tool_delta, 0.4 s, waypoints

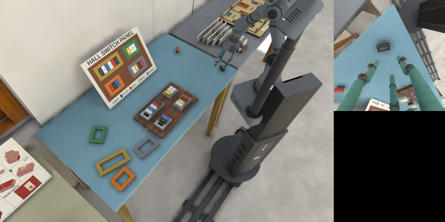R 383 1190 1226, -28 95 -14, 82 16 -56, 64. Base. Camera 2219, 1 82 57, 100 -1 0

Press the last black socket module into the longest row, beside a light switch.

R530510510499502502500 B500500500
